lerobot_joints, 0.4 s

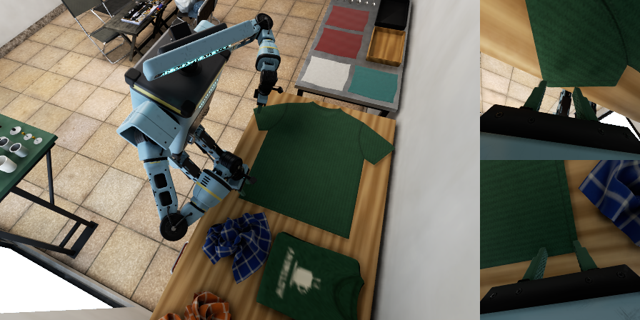R joints 64 48 -61 135 45 -99 71, 381 -195 847, 26 0 -97, 1 -100 0, 51. L joints 94 72 -95 139 79 -80 82, 270 279 848, -19 -5 -98, 27 -96 0, 51. Torso joints 435. Base. Camera 577 -593 1852, -24 45 -86, 92 38 -5
{"right_j1.pos": 63.9, "right_j2.pos": 47.9, "right_j3.pos": -61.5, "right_j4.pos": 134.6, "right_j5.pos": 45.0, "right_j6.pos": -98.6, "right_j7.pos": 71.3, "right_grip.pos": 46, "left_j1.pos": 93.8, "left_j2.pos": 72.1, "left_j3.pos": -95.4, "left_j4.pos": 138.5, "left_j5.pos": 79.3, "left_j6.pos": -80.3, "left_j7.pos": 82.2, "left_grip.pos": 46, "t1.pos": 434.7, "forward.pos": 0.0, "left.pos": 0.0, "turn_left.pos": 0.0}

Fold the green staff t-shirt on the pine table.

{"right_j1.pos": 61.2, "right_j2.pos": 48.8, "right_j3.pos": -63.0, "right_j4.pos": 135.1, "right_j5.pos": 41.8, "right_j6.pos": -96.6, "right_j7.pos": 71.8, "right_grip.pos": 46, "left_j1.pos": 91.2, "left_j2.pos": 71.6, "left_j3.pos": -96.8, "left_j4.pos": 139.2, "left_j5.pos": 72.9, "left_j6.pos": -78.3, "left_j7.pos": 84.4, "left_grip.pos": 46, "t1.pos": 434.6, "forward.pos": -0.2, "left.pos": -0.1, "turn_left.pos": 0.0}
